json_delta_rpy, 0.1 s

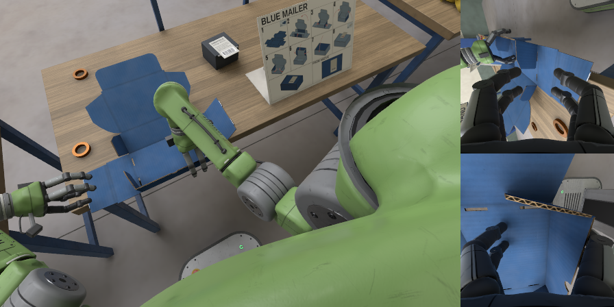R 434 -76 825, -13 1 -99, -99 1 13, 99, tips 18 -57 147, 18 59 147, -18 60 147, -18 -61 147. L 451 229 891, 6 -81 -59, 2 59 -81, 52, tips 19 34 147, 18 -34 147, -18 -34 147, -18 33 146. Base. Camera 85 -30 1489, 40 -22 -89, -48 -88 0

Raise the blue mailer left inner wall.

{"right": {"thumb": {"thumb_x": 0.2, "thumb_y": -1.9, "thumb_z": -0.1}, "ring": {"ring_x": 0.0, "ring_y": 1.0, "ring_z": -0.9}}, "left": {"position": {"x": -14.4, "y": 15.9, "z": -13.5}, "rotation": {"roll": -6.4, "pitch": -1.0, "yaw": 3.6}}}
